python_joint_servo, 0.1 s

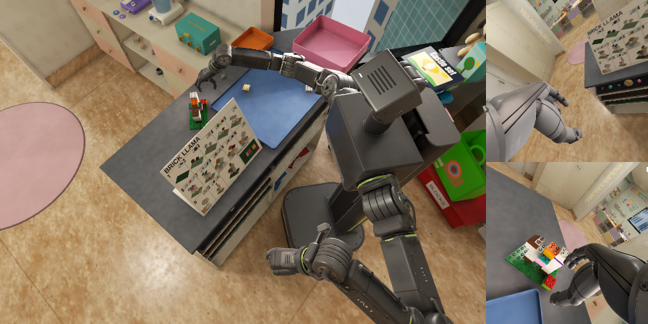R joints 24 60 -5 79 61 -66 -4, 544 -531 153, 2 -1 -100, 100 -6 2, 54, tips 13 5 105, 20 72 106, 5 73 105, -8 34 53, -18 33 46. L joints 134 90 -101 134 94 -81 31, 381 299 361, 0 0 -100, -97 26 0, 30, tips 13 -10 104, 12 -69 105, 5 -37 63, -8 -34 55, -17 -32 50. Torso joints 719. Base. Camera 454 389 1157, -2 -45 -89, -99 15 -6
right.servo_j([0.427, 1.054, -0.092, 1.380, 1.059, -1.155, -0.074])
right.gripper.move(0.054)
right.move_thumb(0.013, 0.005, 0.105)
right.move_index(0.020, 0.072, 0.106)
right.move_middle(0.005, 0.073, 0.105)
right.move_ring(-0.008, 0.034, 0.053)
right.move_little(-0.018, 0.033, 0.046)
left.servo_j([2.337, 1.574, -1.770, 2.335, 1.645, -1.418, 0.544])
left.gripper.move(0.030)
left.move_thumb(0.013, -0.010, 0.104)
left.move_index(0.012, -0.069, 0.105)
left.move_middle(0.005, -0.037, 0.063)
left.move_ring(-0.008, -0.034, 0.055)
left.move_little(-0.017, -0.032, 0.050)
torso.move(0.719)
base.move(0.000, 0.000, 0.000)

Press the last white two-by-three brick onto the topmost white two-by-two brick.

right.servo_j([-0.126, 1.113, 0.343, 1.654, 1.138, -1.132, -0.027])
right.gripper.move(0.055)
right.move_thumb(0.013, 0.005, 0.104)
right.move_index(0.020, 0.073, 0.106)
right.move_ring(-0.008, 0.034, 0.055)
right.move_little(-0.018, 0.033, 0.047)
left.servo_j([2.336, 1.571, -1.771, 2.332, 1.644, -1.417, 0.543])
left.move_thumb(0.012, -0.010, 0.105)
left.move_ring(-0.008, -0.034, 0.054)
base.move(0.000, 0.000, 0.001)
